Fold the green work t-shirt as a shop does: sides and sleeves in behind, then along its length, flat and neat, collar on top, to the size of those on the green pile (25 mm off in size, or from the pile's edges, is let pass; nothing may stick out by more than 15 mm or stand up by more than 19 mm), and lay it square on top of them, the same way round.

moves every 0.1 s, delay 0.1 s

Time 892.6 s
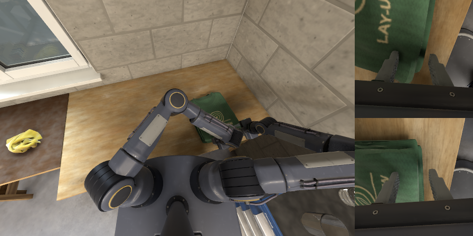C561 R596692333487594532535534413048e628583263 L554692319487594532535535413048e495603323 E498561

hold
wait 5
R499499500500500500497 L499499500500500500497
L499500500
R499500500 L499500501
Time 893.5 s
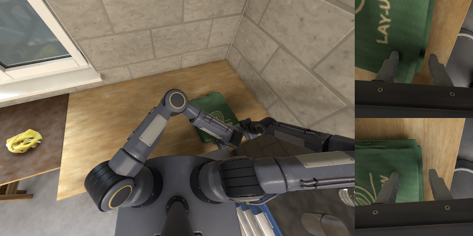C561 R596692334487594532535534413048e628583264 L555692319487594532535534413048e495603323 E498561

R498500500500500500497 L498500501500500500497
R498500501
R499500501500500500497 L499500500500500500497
L499500500
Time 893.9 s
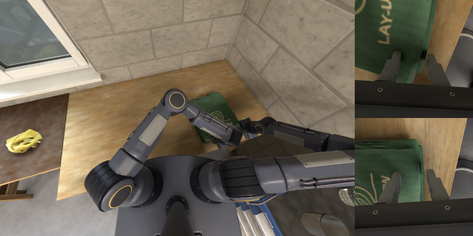C561 R596692334487594531535534413042e628583264 L554693320487594532535534413042e495603324 E498561

R498499500500500500497 L498500500500500500497
R498499501
R498500501500500500497 L499500501500500500497
L499500501
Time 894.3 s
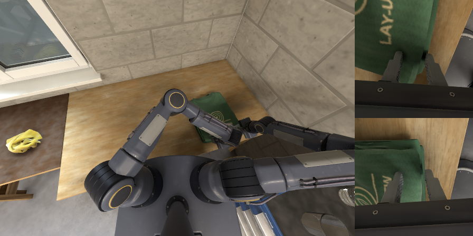C561 R595692335487594531535534413036e628584265 L554693320487594532535534413036e495603324 E498561

R499500500500500499497 L499500500500500500497
R499499501 L498500500
R498499501501500500497 L498500501501500500497
hold
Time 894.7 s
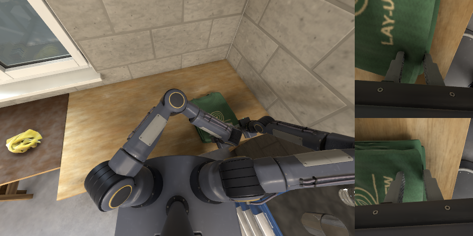C561 R595693335488594531535533413030e628584266 L554693321487594532535534413030e495603324 E498561

R499500500500500500497 L499500500500500500497
hold
R498500501500500500497 L498500501500500500497
hold
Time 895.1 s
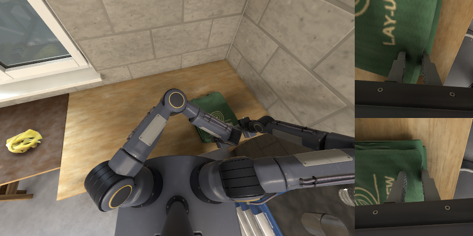C561 R595693336487594531535534413024e628584266 L554693322487594532535535413025e495603324 E498561

R499499501500500500497 L499500501500500500497
R499499501
R498499501500500500497 L498500501500500500497
L498499501
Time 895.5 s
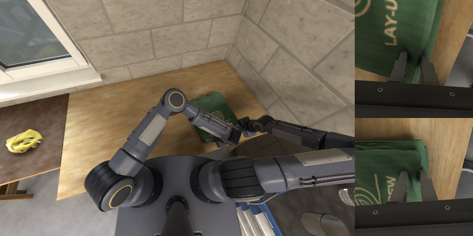C561 R595693337487594531535534413019e628584267 L554693322487594532534535413020e495603324 E498561

R498499500500500500497 L498499501500500499497
R498499501
R498499501500500500497 L499499501500500500497
R499499501 L499499501
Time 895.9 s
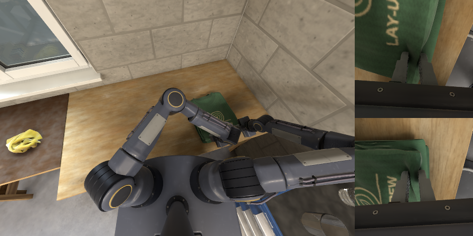C561 R594693337487594531535534413015e628584267 L553693323487594532535535413017e494603325 E498561

R499499501501500500497 L499500501500500500497
R498499501 L498500501
R498499500500500500497 L498499501500500500497
R498499500 L498499501
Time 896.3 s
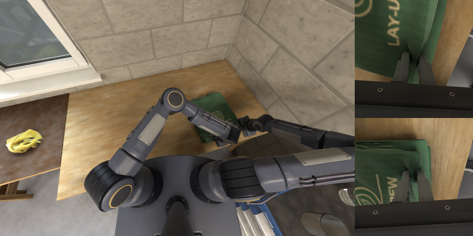C561 R594692338487594532535534413011e628584267 L553693323487594532535534413014e493603325 E498561

R499499501 L499500501501500500497
Re502504498
L499501500500500500497
hold
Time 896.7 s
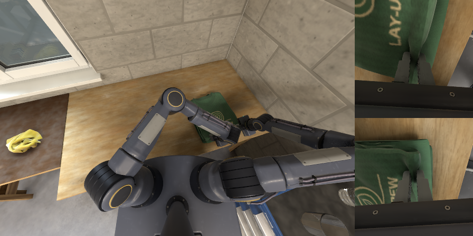C561 R594692338487594532535534413009e628585267 L553692324487594532535535413011e494602325 E498561

hold
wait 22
R499498499 L499499499
R499496499 L499497499
R499495500 L499496500
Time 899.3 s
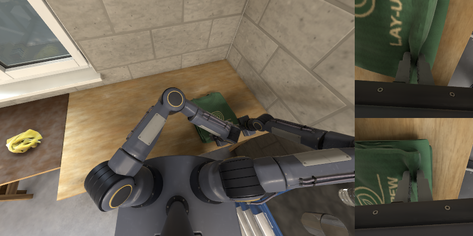C561 R594692338487594532535534413009e628585267 L553692324487594532535535413009e493602325 E498561

R499494500500500500497 L500494500
R499492501 L500493500500500500497
R500491501 L500492500
R501492501 L501491500
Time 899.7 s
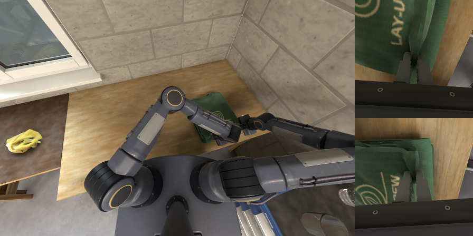C561 R594689338487594531535534413007e627583267 L553690324487594532535535413009e493601325 E498561

R502492502 L502491501
R503494502 L503494501e500501500
R503496502 L503496500
R503498501 L502498500
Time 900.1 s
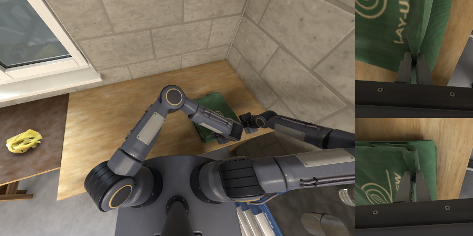C561 R595687339487594532535534413007e627581266 L554687325487594532535535413007e493599325 E498561

R503499501 L503499500
R503502500 L502502499
R502504499 L501505499
R501506499 L500506499
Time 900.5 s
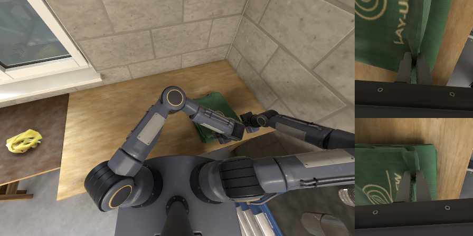C561 R597686340487594531535534413007e627582266 L556687325487594532534535413007e494600324 E498561

R500506499 L500506498
R499505498 L500506498
R499504498 L500506498
R499504499 L500505498
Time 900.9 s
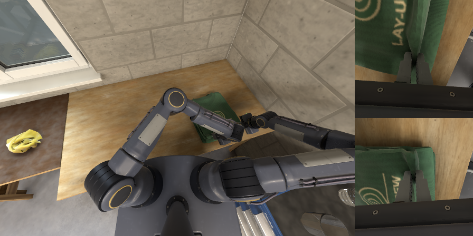C561 R597689340487594531535534413007e628584266 L556690325487594532534535413007e495602324 E498561

R500504499 L499504499
hold
R499501499
hold
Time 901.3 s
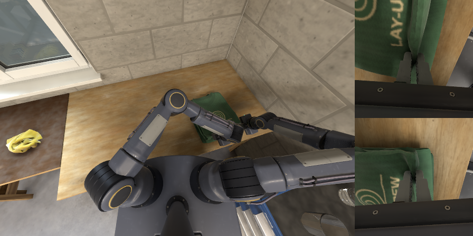C561 R597691340487594531535534413007e628585267 L556691324487594532535535413008e495603323 E498561

hold
hold
R499501498500500499540 L500502498500500500540
R500502496500500499540 L500503496
R501502494500500500540 L501503494
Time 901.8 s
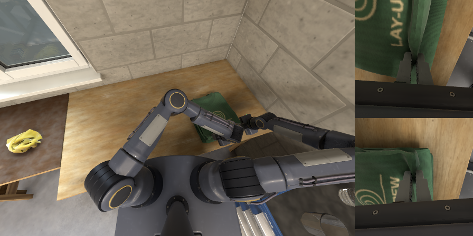C561 R598691340487594531535534413007e628584267 L556692324487594532535535413008e496603323 E498561

R502502492500500500540e502504491 L502503492
R503501490500500500538e502502489 L503501490
R502498490 L503498490
R501496493 L501496493
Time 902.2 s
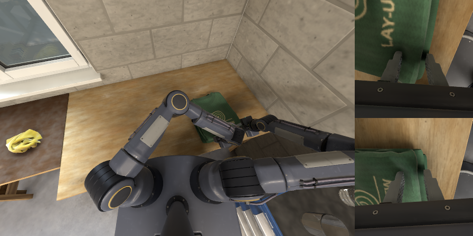C561 R599692337487594532535534413038e628585264 L557693321487594532535535413045e497603322 E498561

R500495497 L500495497
R499491500 L499491499
R499486500 L498486499e496495502
R498481500 L495481499e492491504
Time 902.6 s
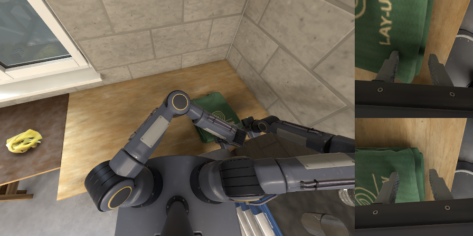C561 R599690335487594532535534413048e627583262 L558691320487594532535535413048e498602321 E498561

R498478501 L492477499e491487504
R498476502 L492476499
R498479501 L493479499
R499487500 L495487499
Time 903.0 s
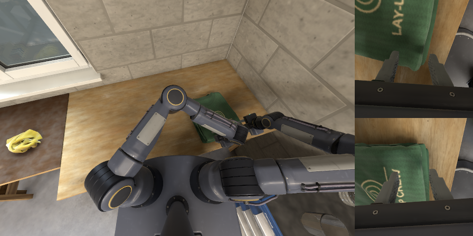C561 R599681336488594532535534413048e625576260 L555682320487594532535535413048e494597323 E498561

hold
R499499500
hold
L499499499
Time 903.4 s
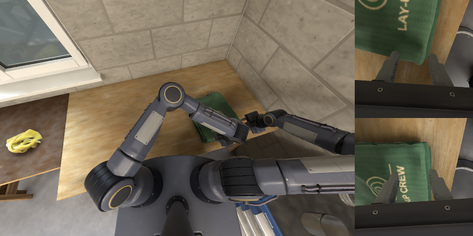C561 R599678336487594532535534413048e624574259 L554678320487594532535535413048e493594324 E498561

hold
R498496500499500500540 L499496500499500499540
R497490503496500498500 L497490503496500498500
R496484507493500497500 L495484506494500497500
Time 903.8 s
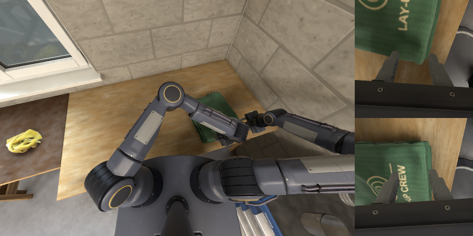C561 R598677337488595530535533412048e624574259 L554677320487594531535533412048e492594324 E498561

R495480509491500496500 L494481508492500496500
R494479508491500496500 L495479508490500496500
R493477509490500496500 L495477508490500496500e479499510
R494477509490500496500 L495477508490500496500e480500509
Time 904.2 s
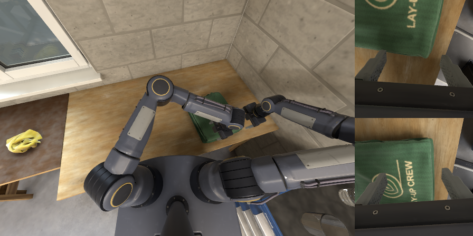C561 R597669341493598517536518409088e621568267 L552669324493598518536519409088e484591328 E498561

R494478509491500496500 L494478508490500496500e481500508
R494479507491500497500 L495479508491500497500e483500506
R494481506492500497500 L495482506493500497500
R496487504495500498500 L497488503495500498500
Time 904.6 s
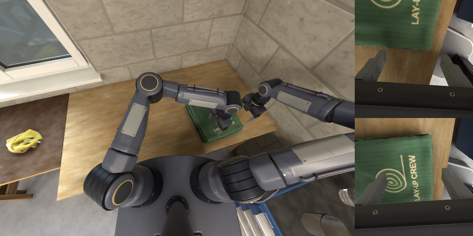C561 R595660344498600504537505407088e617565275 L551661327498600505537505407088e475591331 E498561

R498495501498500499500 L498495501
hold
L499499499
R499499499 L499499499
R497499504 L497499504
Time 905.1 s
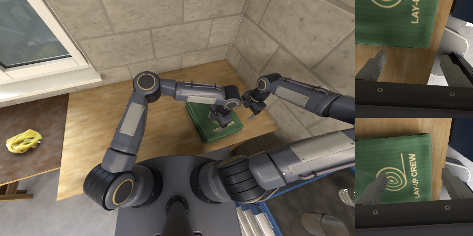C561 R594657346500600500537500407088e616565278 L550657328499600500537501407088e472590332 E498561

R494499512 L494500512
R491499520e501512519 L490500520
R488499526e500515524 L488499526
R487499528e498514526 L487499528
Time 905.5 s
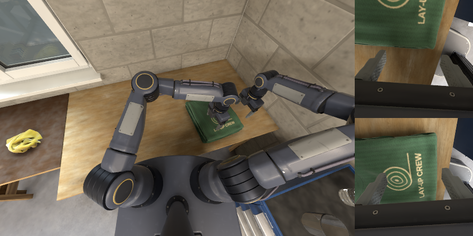C561 R592657350500600500537500407088e616567283 L549658332499600500537501407088e470591333 E498561

R487499528e495513527 L487499528
R488499526e494512526 L488499526
R490499523e494511522 L490499523
R493499515e496508515 L493499515
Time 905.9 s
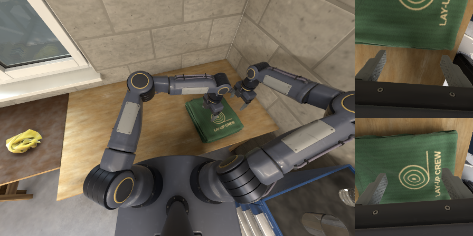C561 R587657362500600499537499407088e614573295 L543657345499600500537501407088e466592334 E498561

L496499506
hold
R499499499
hold
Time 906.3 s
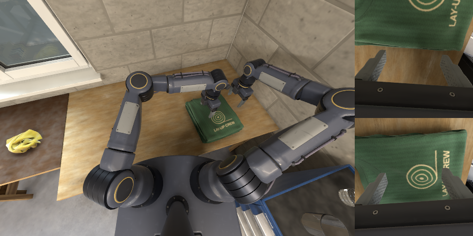C561 R585657367500600499537500407088e613575298 L541657350499600500537501407088e465593334 E498561

R498499503 L497500504500500500460
R496500508 L493500513500500500460
R493501514 L490502521500500500460
R492501518 L488504526e494509502
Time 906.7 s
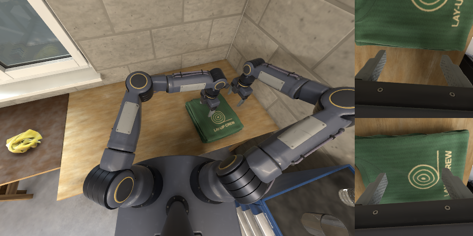C561 R585657369500600500537500407088e612576300 L541658352499600500537501407088e464593335 E498561

R491503520 L487507528500499500464e497513503
R491505522 L487509530
R492506522 L488512528
R492506521 L490515527
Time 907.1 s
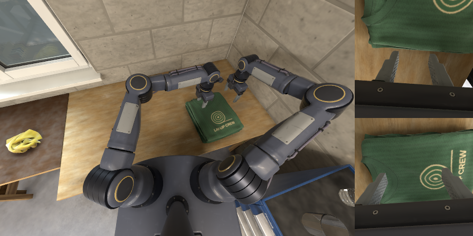C561 R581659378500600499537500407088e609580308 L535661366499600500537500407048e463597336 E498561

R492507520 L491519525
R492509519 L492522522
R493510516 L493523517
R494509513 L494521513
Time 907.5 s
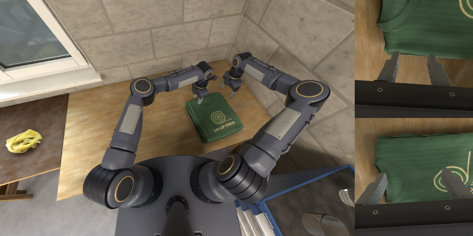C561 R578663388500600499537500407088e604586316 L532669377499600500537500407044e465602336 E498561

R495505509 L496515508
L498506503
R499499499
hold
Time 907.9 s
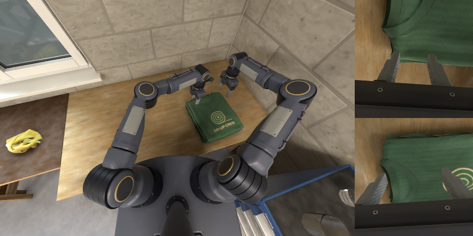C561 R576666392500600499537500407088e601589320 L530676381499600500537500407044e467607336 E498561

hold
L495505498
L492512497e489509504
Re500505502 L490518496
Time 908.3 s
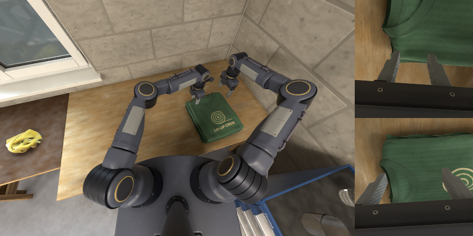C561 R577666392500600500537500407088e601589320 L530676381499600500537500407044e466607336 E498561

L491521495
L493520496
L495515498
L497515498
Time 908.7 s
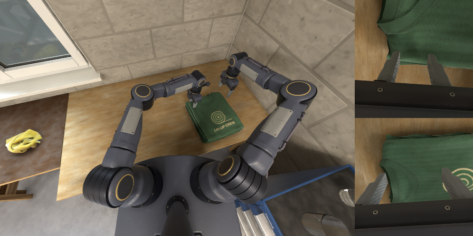C561 R577666392500600500537500407088e602589319 L526685380499600500537500407044e462612337 E498561

L499511499
L499507499
L499505499
R499499499 L498502499
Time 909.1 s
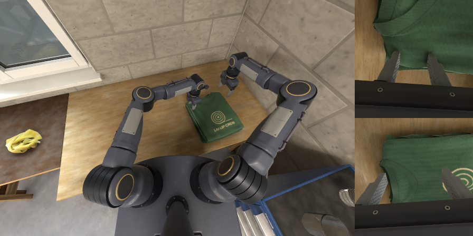C561 R577666392500600500537500407088e602590320 L526691380499600500537500407044e462615337 E498561

L497500499
hold
L497500498
L496499498
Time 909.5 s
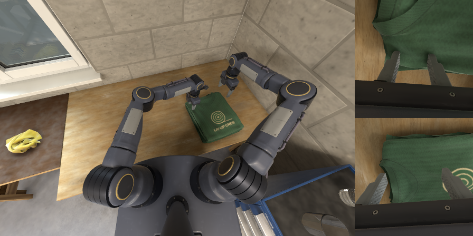C561 R577666392500600500537500407088e602590320 L525691380499600500537500407044e462615337 E498561

L496499499
hold
hold
hold
hold
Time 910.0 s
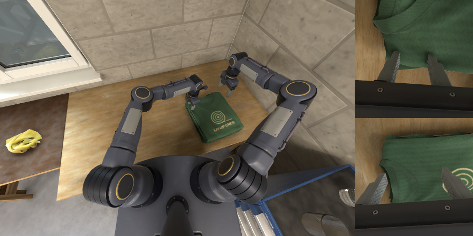C561 R577666392500600500537500407088e602590320 L524691380499600500537500407044e461615337 E498561

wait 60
L499498499
L499495499
L499491499
L499488499
L501485499
